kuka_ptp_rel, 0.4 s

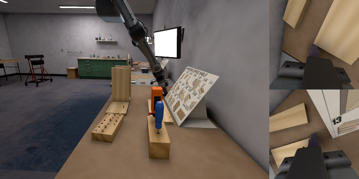R joints 31 17 -88 50 -7 -27 112, 469 -119 880, 44 10 -89, -27 -93 -24, 0. L joints 26 16 -65 42 -13 -17 -11, 496 149 879, 41 -20 -89, -91 -13 -39, 0. Torso joints 782. Base. Camera 236 -1186 1227, -3 96 -28, 100 4 2

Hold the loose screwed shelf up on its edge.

R: PTP_REL {A1 1.27, A2 4.16, A3 -1.32, A4 8.82, A5 -1.25, A6 -4.46, A7 2.50}
L: PTP_REL {A1 -1.60, A2 4.57, A3 0.77, A4 10.05, A5 -1.18, A6 -5.08, A7 1.62}
L: GRIP(0.2)
